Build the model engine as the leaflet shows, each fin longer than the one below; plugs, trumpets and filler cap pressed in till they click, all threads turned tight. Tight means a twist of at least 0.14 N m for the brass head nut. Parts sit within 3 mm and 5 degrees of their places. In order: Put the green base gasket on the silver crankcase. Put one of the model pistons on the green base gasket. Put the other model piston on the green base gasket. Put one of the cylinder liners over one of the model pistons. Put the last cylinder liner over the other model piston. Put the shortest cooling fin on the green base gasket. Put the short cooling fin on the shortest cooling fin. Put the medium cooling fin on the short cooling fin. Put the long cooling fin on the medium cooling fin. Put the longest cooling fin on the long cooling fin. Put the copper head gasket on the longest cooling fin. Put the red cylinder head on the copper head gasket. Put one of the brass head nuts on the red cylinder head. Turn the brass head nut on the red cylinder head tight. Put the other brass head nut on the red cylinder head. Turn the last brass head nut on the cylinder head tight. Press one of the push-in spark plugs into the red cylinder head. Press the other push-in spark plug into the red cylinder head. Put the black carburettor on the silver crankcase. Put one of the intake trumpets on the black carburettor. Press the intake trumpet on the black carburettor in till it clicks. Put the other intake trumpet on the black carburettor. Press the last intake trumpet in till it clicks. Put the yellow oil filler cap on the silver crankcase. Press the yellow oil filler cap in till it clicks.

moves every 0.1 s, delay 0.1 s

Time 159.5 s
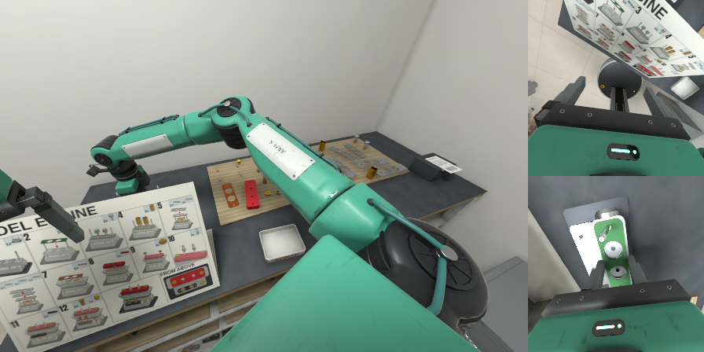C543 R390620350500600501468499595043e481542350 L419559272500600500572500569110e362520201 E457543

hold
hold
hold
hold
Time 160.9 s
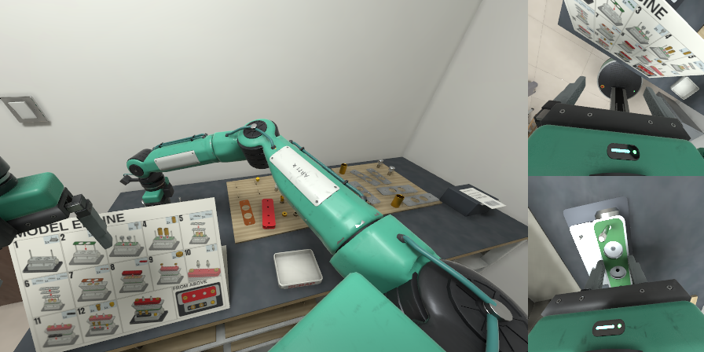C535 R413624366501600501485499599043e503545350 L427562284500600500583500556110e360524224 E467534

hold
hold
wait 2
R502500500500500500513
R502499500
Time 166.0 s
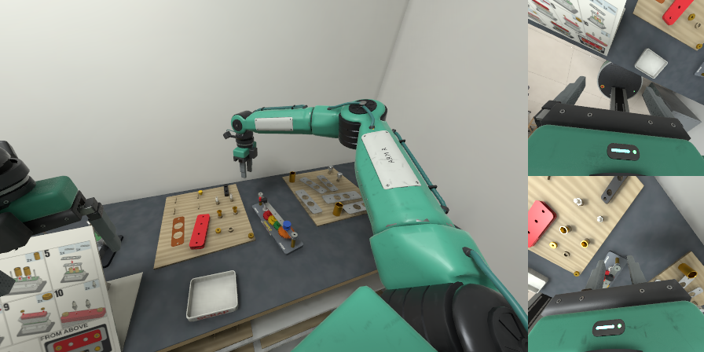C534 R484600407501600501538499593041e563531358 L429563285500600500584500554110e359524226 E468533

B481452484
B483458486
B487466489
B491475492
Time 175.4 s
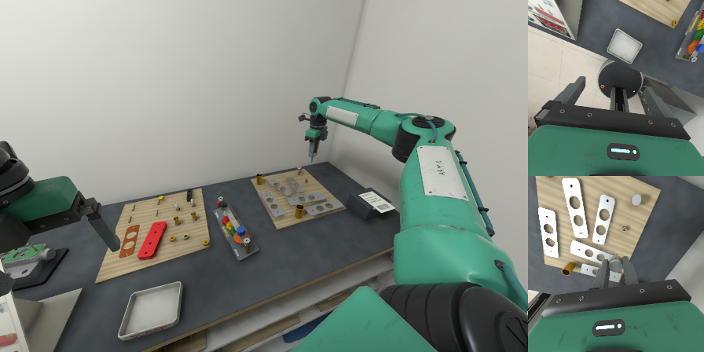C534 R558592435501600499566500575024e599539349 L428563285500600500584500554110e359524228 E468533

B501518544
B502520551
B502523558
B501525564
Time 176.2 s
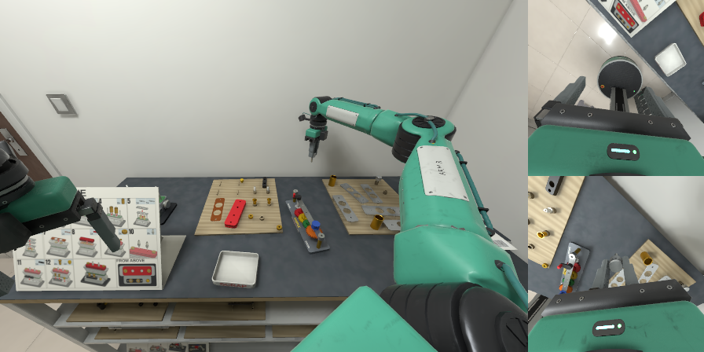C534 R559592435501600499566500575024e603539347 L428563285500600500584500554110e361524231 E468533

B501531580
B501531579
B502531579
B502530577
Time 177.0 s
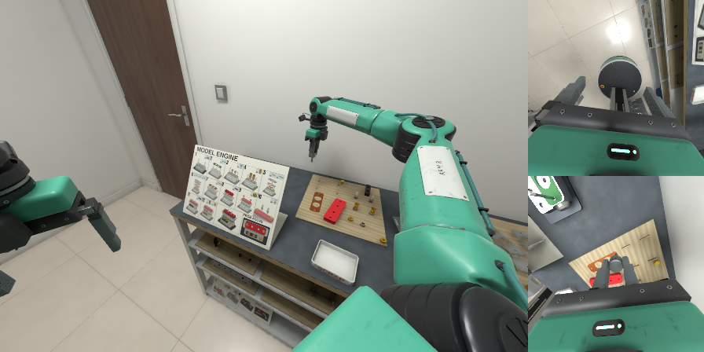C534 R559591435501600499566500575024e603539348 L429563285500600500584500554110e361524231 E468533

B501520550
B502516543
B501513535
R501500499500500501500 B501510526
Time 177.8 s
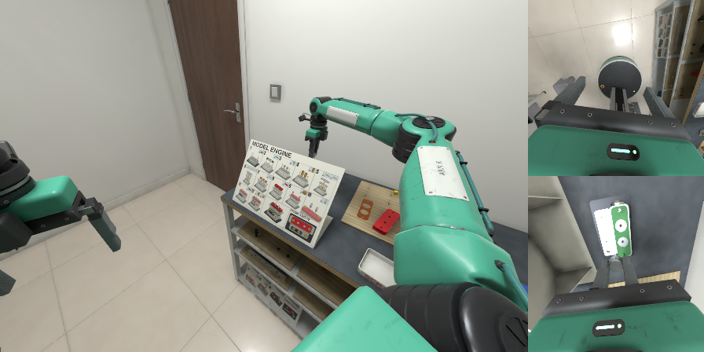C534 R559592435501600499566500575024e598539350 L429563286500600500584499554110e359524227 E468533

hold
hold
hold
hold
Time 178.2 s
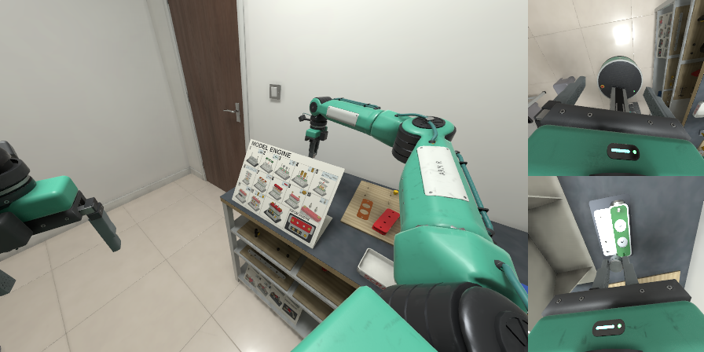C534 R559592435500600499566500575024e598539350 L428563286500600500584500554110e359524227 E468533

hold
R506501498500501500500
R510505497500502500500
R509514497500502500500
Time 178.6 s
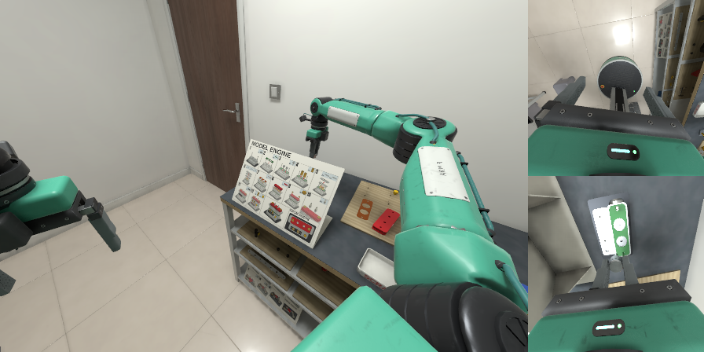C534 R560593435501600499567500574024e598539349 L428563286500600500584500554110e359524227 E468533

R505523497
R501528498
R500529498
R500527498e497507504
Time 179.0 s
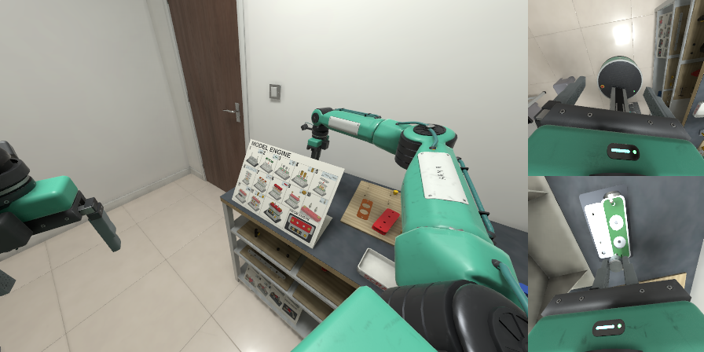C534 R562604434501600499568500573024e601543349 L428563286500600500584500554110e359524227 E468533

R500524499
R499517499
R500511498
R500505498
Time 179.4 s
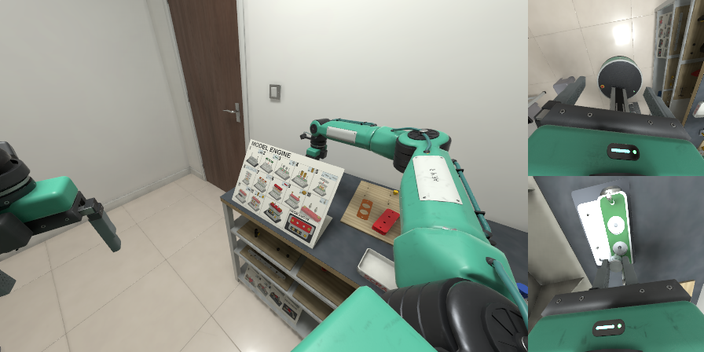C534 R562614434501600499568500574024e601546350 L428563286500600500584500554110e359524227 E468533

hold
hold
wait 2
R498498499
hold
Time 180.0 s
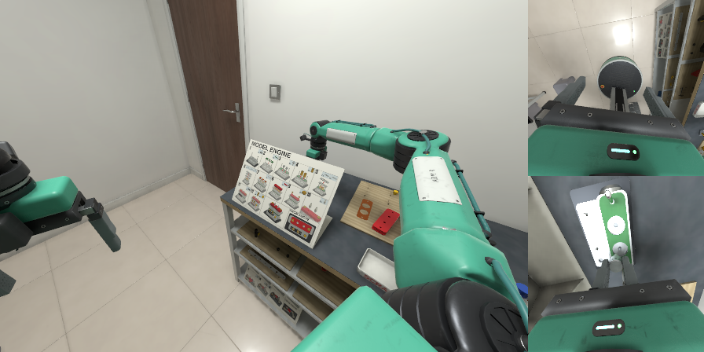C534 R562615434501600499568500574024e601547350 L428563286500600500584500554110e359524227 E468533

hold
hold
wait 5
R500499502501500499500
R500501506
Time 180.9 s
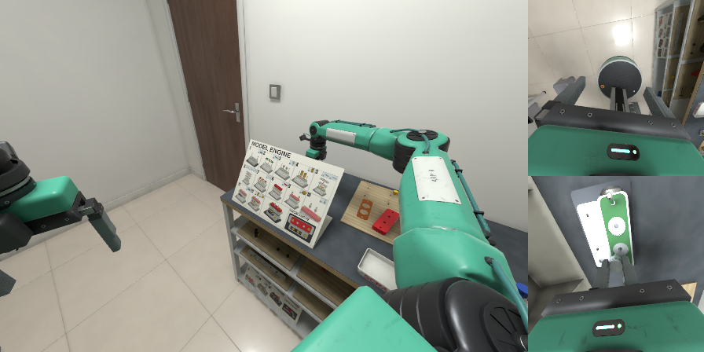C534 R562615434500600499568500574024e601547350 L428563286500600500584500554110e359524227 E468533

R500502507
R500503505500501499500
R500503502
R500503499501500499500
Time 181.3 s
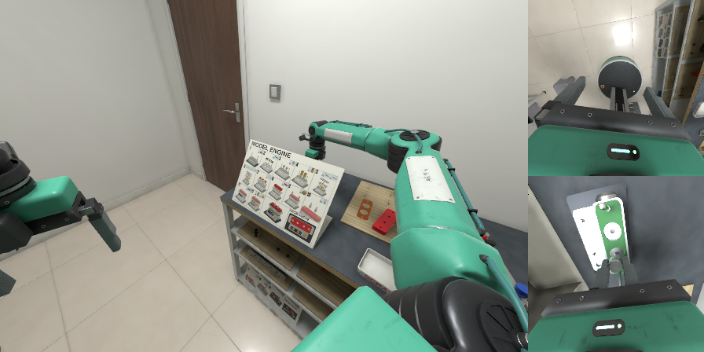C534 R562616437502600500568499573024e597548352 L428563286500600500584500554110e359524227 E468533

hold
hold
hold
R500501499
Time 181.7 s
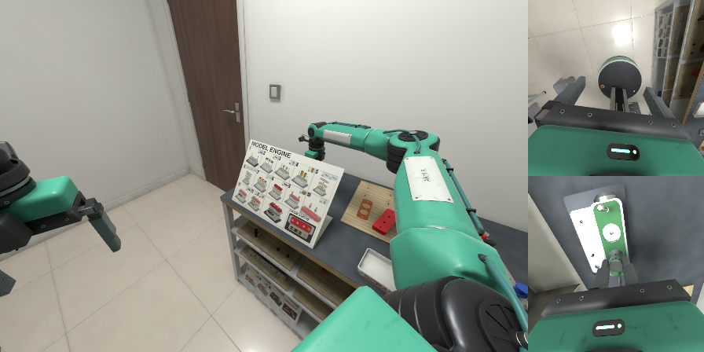C534 R562618438503600500568498573024e597548352 L428563286500600500584500554110e359524227 E468533

R500505499
R500506498
R500505498
hold
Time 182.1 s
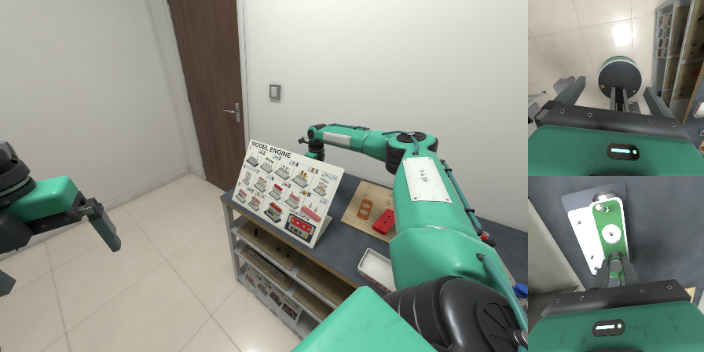C534 R562620438503600500568498573024e597549352 L428563286500600500584500554110e359524227 E468533

hold
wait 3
R501498498
hold
hold
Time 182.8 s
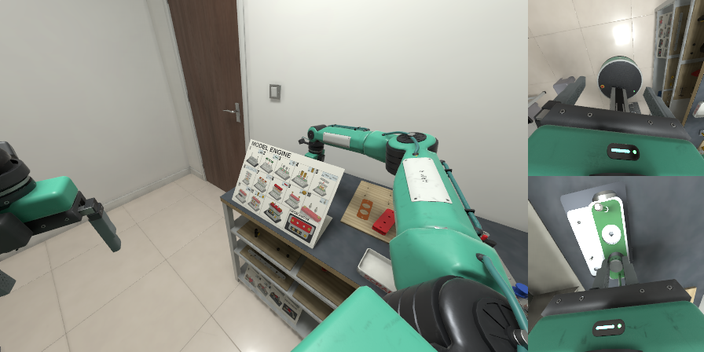C534 R562621438502600500568498573024e597549352 L428563286500600500584500554110e359524227 E468533

R501498498500500500513
hold
hold
R499499499
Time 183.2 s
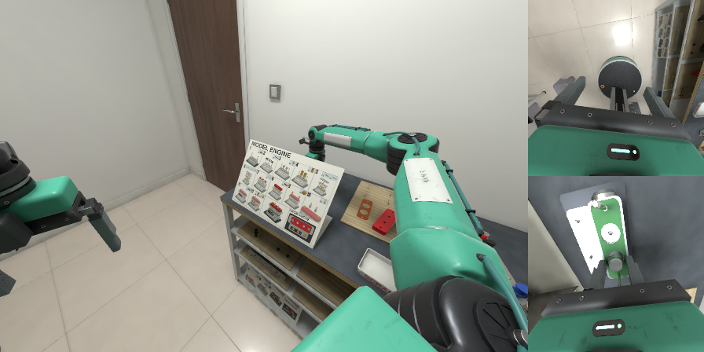C534 R563621438502600500568498573037e598549352 L428563286500600500584500554110e359524227 E468533

R499495499
R499488499
R499478498
R499468498e496487500
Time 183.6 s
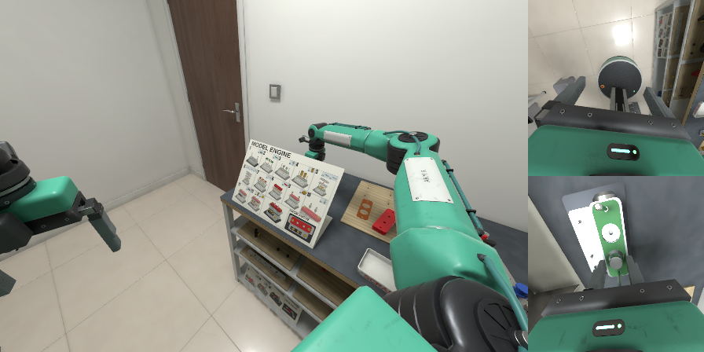C534 R562617438502600500568498573037e598549352 L428563286500600500584500554110e359524227 E468533

R504461495500501500505
R513458488500504500500
R527468478499509500500
R540485469499514500500
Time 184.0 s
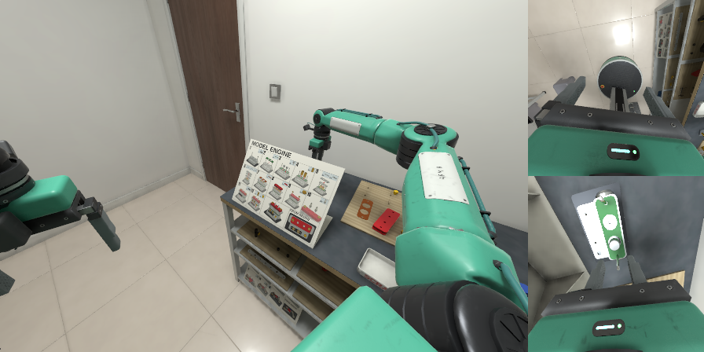C534 R567601434502600501571498570042e602543349 L428563286500600500584500554110e359524227 E468533

R547496464500517500500e546510468
R549500463500517500500
R545499465499516500500
R541499467499515500500
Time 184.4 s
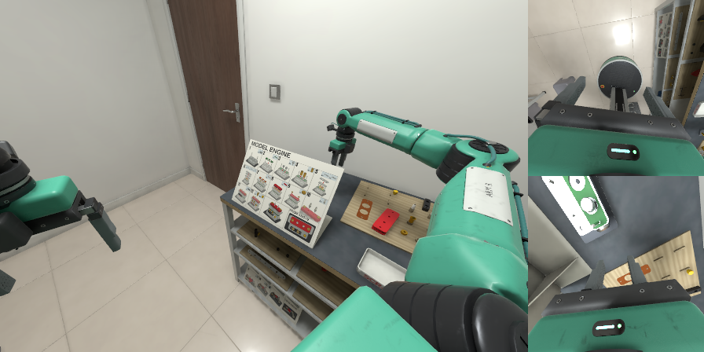C534 R587599420502600500587498550042e621548335 L428563286500600500584500554110e358524227 E468533

R535500472500513500500
R529500477500510500500
R521499483499507500500
R514499488499505500500
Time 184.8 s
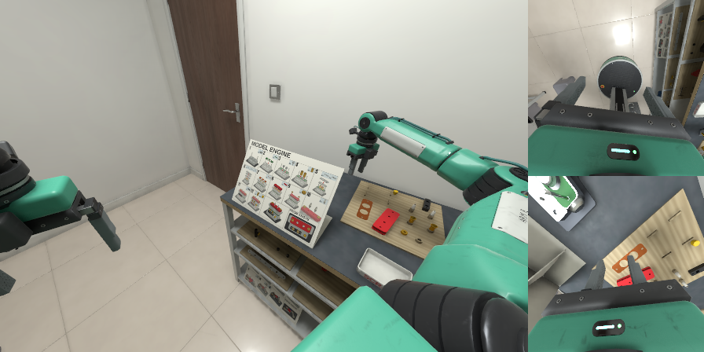C534 R601599409501600500594499534042e633558323 L428563286500600500584500554110e358524227 E468533

R508499493
R503499497500501500500
hold
hold
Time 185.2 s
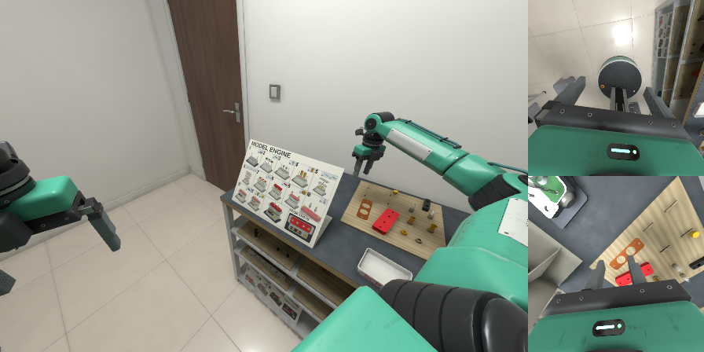C534 R604599407501600500595499530042e635561320 L428563286500600500584500554110e358524227 E468533

R499498498
B499498497
B496491487
B493481473
B489471460
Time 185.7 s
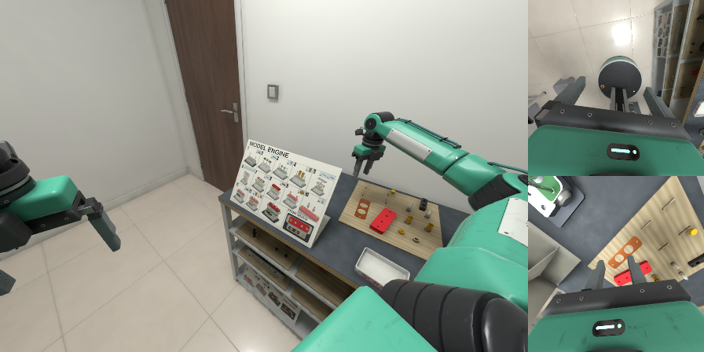C534 R605599407502600500595499530042e637561320 L429563286501600500584499554110e360524227 E468533

B485463449
B482458440
B479454433
B478451428
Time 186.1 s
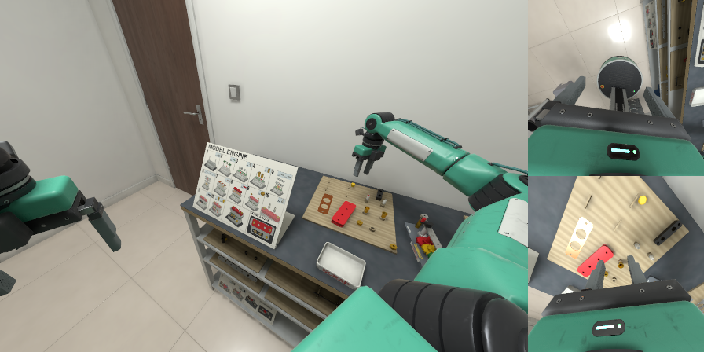C534 R605599406501600499595499530042e635561319 L429563286500600500584500554110e359524226 E468533

B478450428
B479452431
B481456437
B484462444
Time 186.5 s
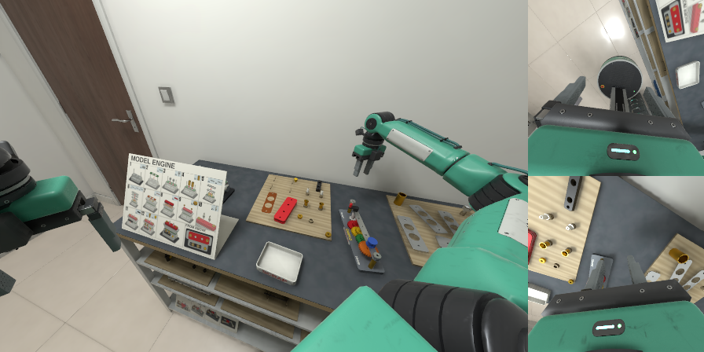C534 R604600407501600499595499530042e640561317 L428563286500600500584500554110e361524231 E468533

B487469455
B491478468
B495488482
hold
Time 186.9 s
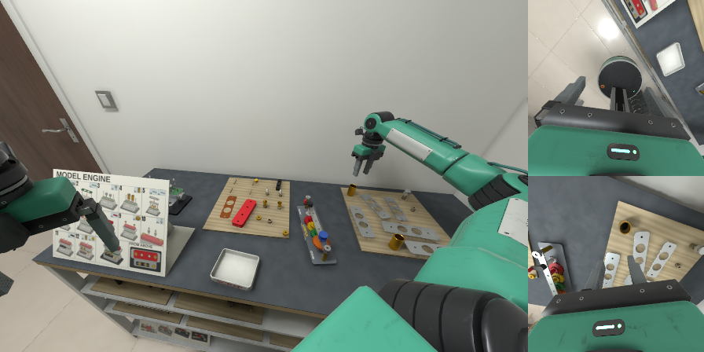C534 R604600407501600500595499530042e636561319 L428563285500600500584500554110e358524227 E468533

hold
hold
hold
hold
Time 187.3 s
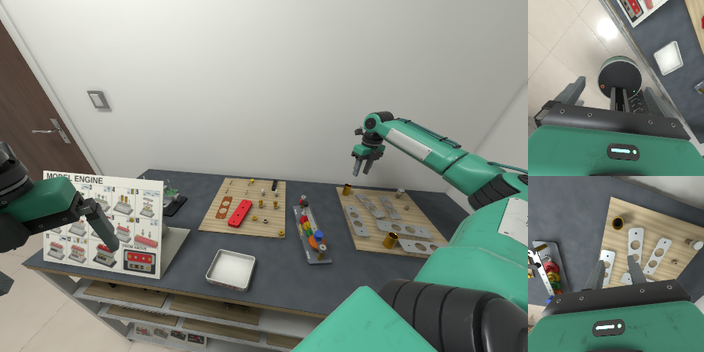C534 R604599407501600500595499530042e636561320 L428563286500600500584499554110e359524227 E468533

hold
hold
hold
hold
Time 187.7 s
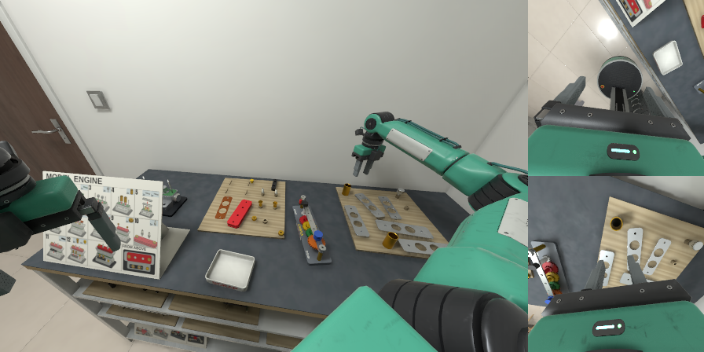C534 R604600407501600499595499530042e635561320 L428563286500600500584500554110e358524227 E468533

hold
R507499499500502500500
R514499500500504500500
R524499501500506500500
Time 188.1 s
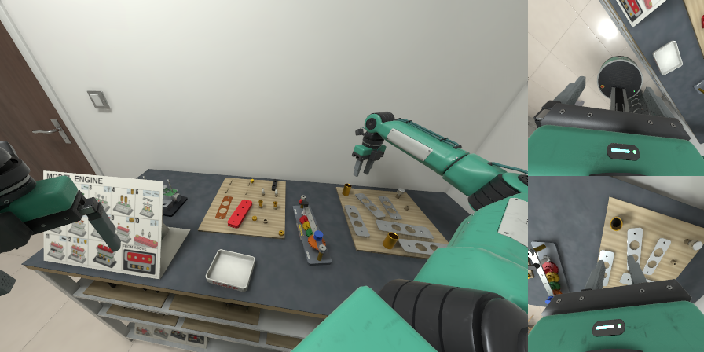C534 R605599407501600499596499529042e635561320 L428563286500600500584500554110e359524227 E468533

R535499502500508500500
R546499503501511500500
R553499504501513500500
R557501504500515500500
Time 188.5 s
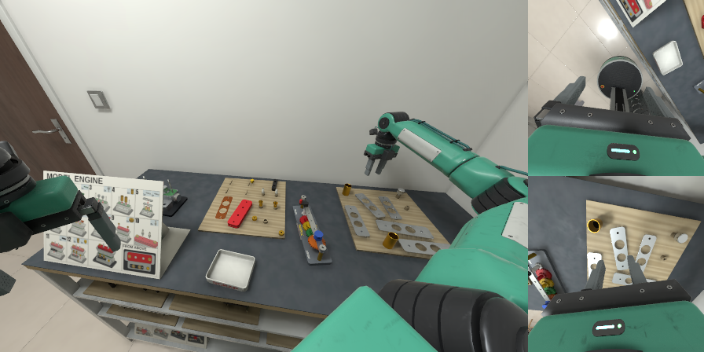C534 R620600408501600500599500517042e636562318 L428563286500600500584500554110e359524227 E468533

R558504504500516500500
R558509505501515499500
R555514505501513499500
R547520503500511499500
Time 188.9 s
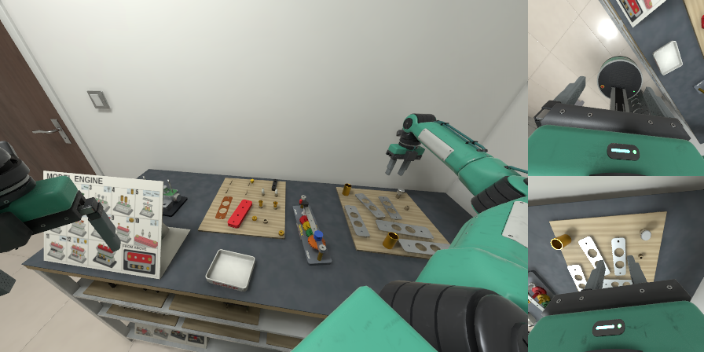C534 R646602411500600500600500494042e636561319 L428563286500600500584500554110e358524227 E468533

R538524502500510499500
R525525501501506499500
R512523500
R505517499
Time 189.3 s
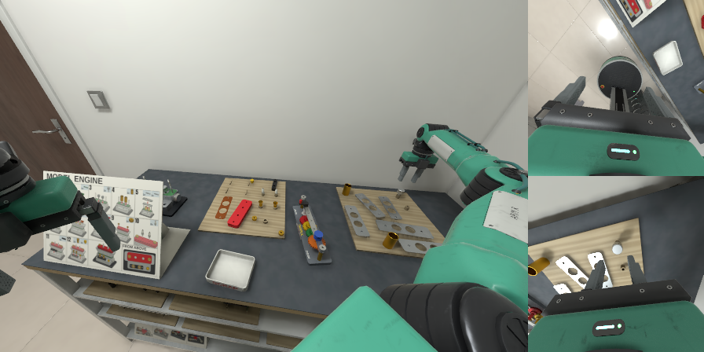C534 R662613412500600499598500481042e632559324 L428563286500600500584500554110e358524227 E468533

R501510499
R499505499
hold
R500498498
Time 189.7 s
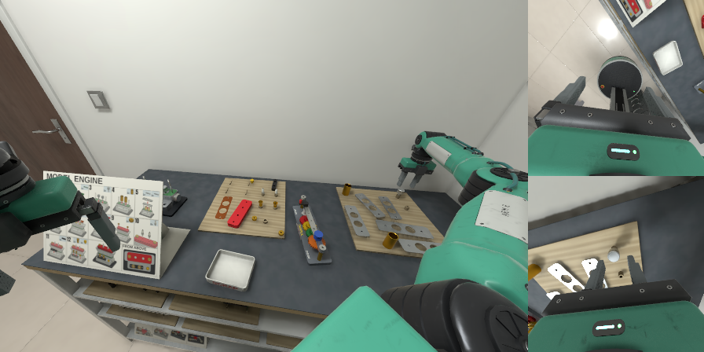C534 R664619413500600500598500481042e631560325 L428563286500600500584500554110e358524227 E468533

hold
hold
hold
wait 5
R497503499
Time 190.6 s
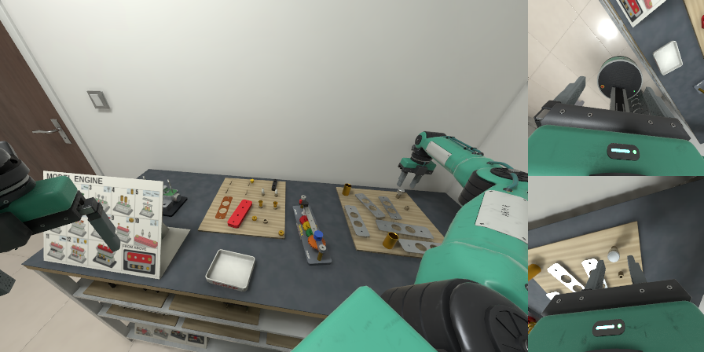C534 R664619412500600500598500481042e631560324 L428563286500600500584500554110e358524227 E468533

R496507499500500499500
R496509498
R497509498
R499509498
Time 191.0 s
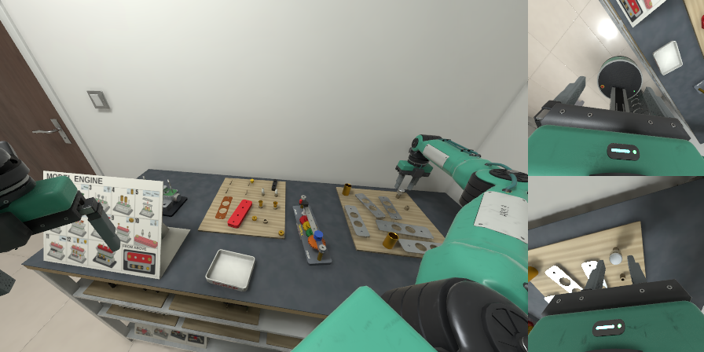C534 R663623412501600500598499481042e632560324 L428563286500600500584500554110e358524227 E468533

R500509499
R500507499
R499505499
R499502498
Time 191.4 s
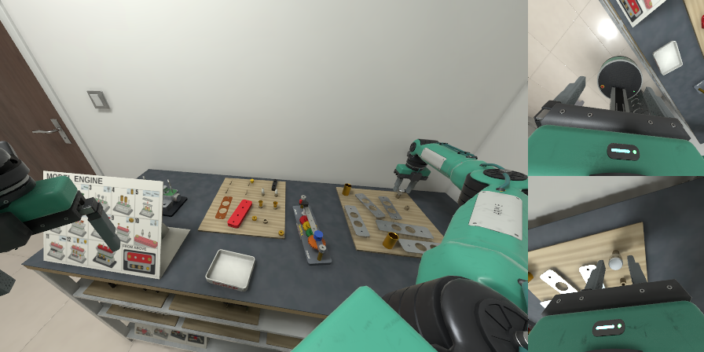C534 R663627413501600500598499481042e631560325 L428563286500600500584500554110e358524227 E468533

hold
hold
R499498498500500500460
R499498498500500500460
R500498499500500500460
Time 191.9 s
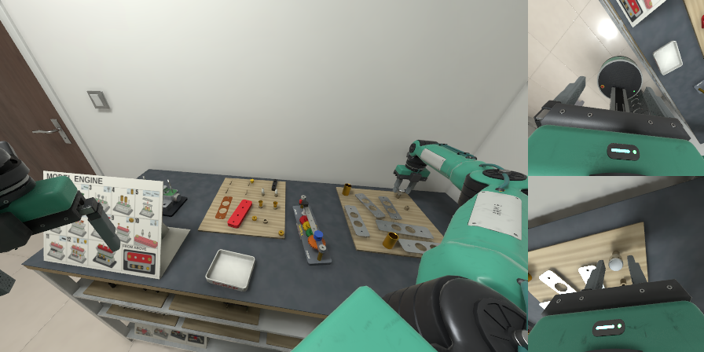C534 R663628413501600500598499481042e631561325 L428563286500600500584500554110e358524227 E468533

R500499499500500500475
hold
hold
hold
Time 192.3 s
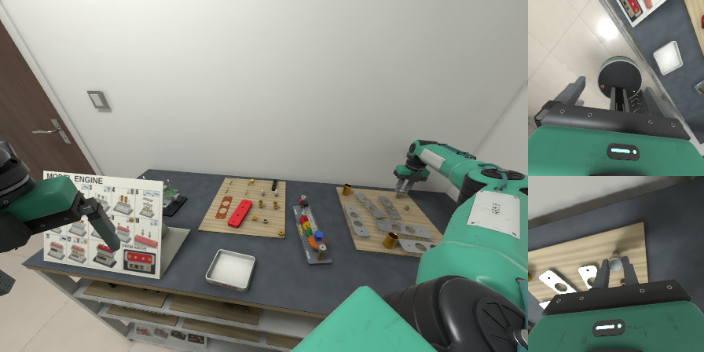C534 R663628413501600499598499481024e631561325 L428563286500600500584500554110e358524227 E468533

hold
R499493498
R499487498
R499484498
R500482498
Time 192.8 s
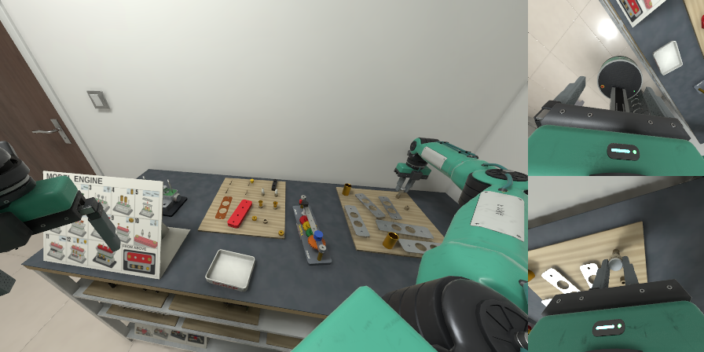C534 R662625413501600500598499481024e631560324 L428563286500600500584500554110e358524227 E468533

R500476498
R498469499
R489461499500498500500
R478455499500496500500
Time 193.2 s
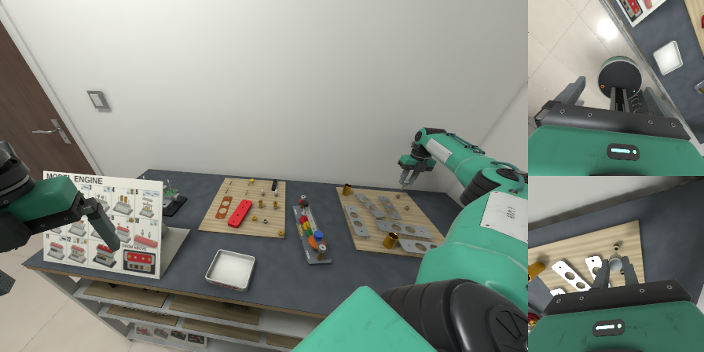C534 R662613413501600500598499481024e632560324 L428563286500600500584500554110e358524227 E468533

R464458500500493500500
R452465501500490500500
R445474502500490500500
R442481502499491500500
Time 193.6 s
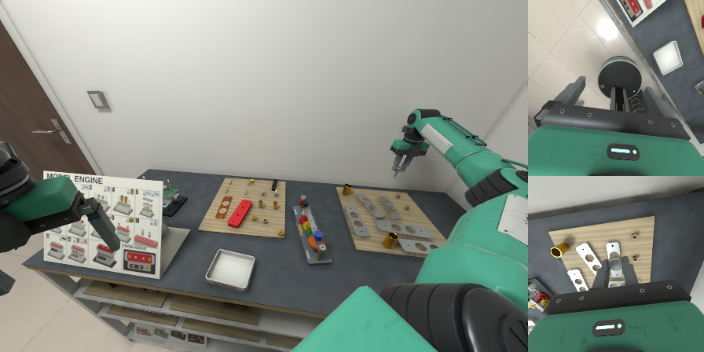C534 R645597414501600501600499493024e634559322 L428563286500600500584500554110e358524227 E468533

R440487502499489501500
R438490502500486501500
R437493502500483501500e491489510 Le500500501
R437496502500482501500
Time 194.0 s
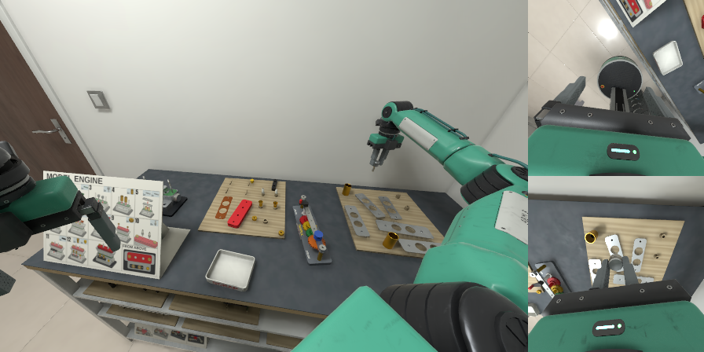C534 R618592415501600500599499511024e632558324 L428563286500600500584500554110e358524227 E468533

R438496502500483501500
R437499502500484501500
R437499502500485501500
R438499502500485501500
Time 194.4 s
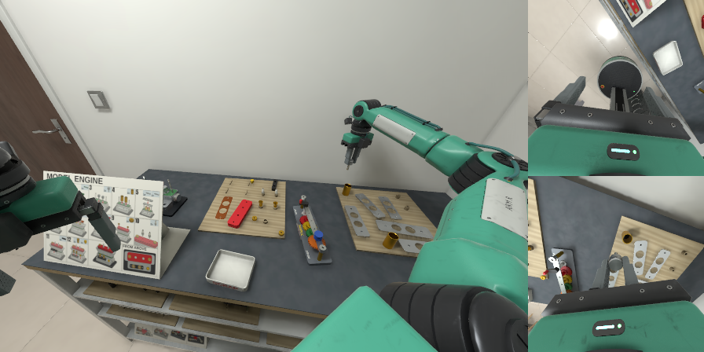C534 R591591417501600501593499536024e627553330 L428563286500600500584500554110e358524227 E468533

R438499502500486501500e476485521
R439499502500486501500e472483523
R439498502500486501500e470485522
R440498502501486500500e468487522
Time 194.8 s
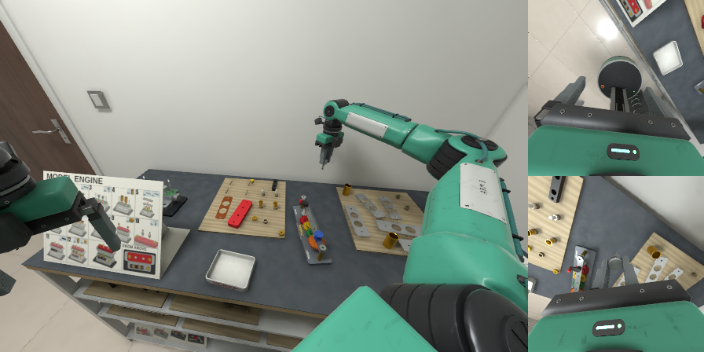C534 R564591418500600500583500556024e617546338 L428563286500600500584500554110e359524227 E468533

R445498502501487500500e468490521
R451498501500489501500e469490518
R460499500500491501500
R469498500500493501500
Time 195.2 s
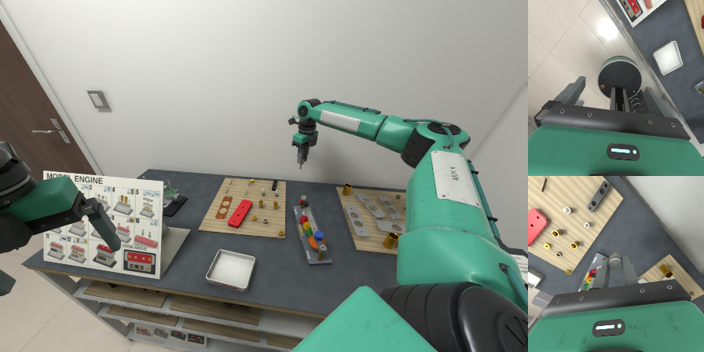C534 R541591419500600500571500570024e604541347 L428563286500600500584500554110e359524227 E468533

R479498500500495500500
R486498500501497500500
R493498499
hold
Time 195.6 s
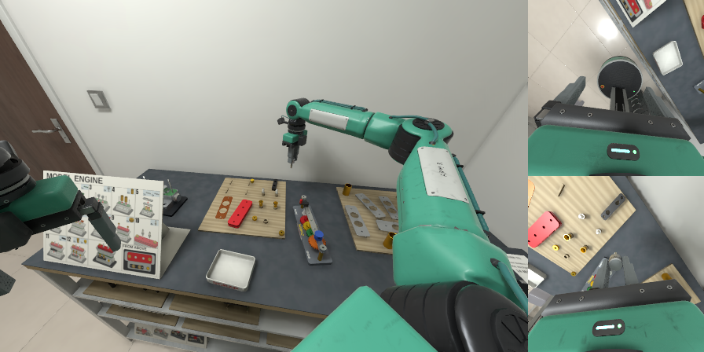C534 R533591420500600501567500575024e597540350 L429563286500600500584500554110e359524227 E468533

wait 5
R500499499
hold
hold
hold
B502501503
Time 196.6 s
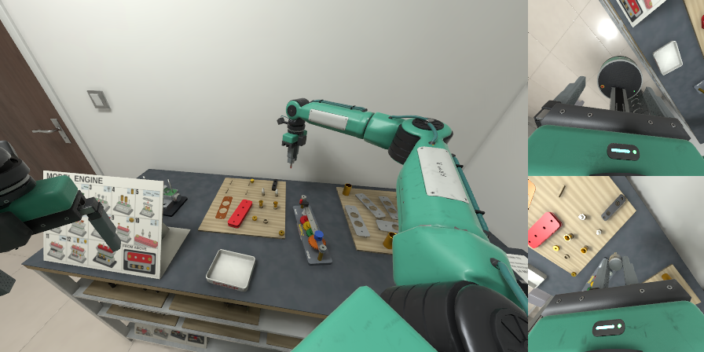C534 R532591420500600501567500574024e597540350 L428563286500600500584500554110e359524227 E468533

B507505513
B513511527
B520516541
B526521552
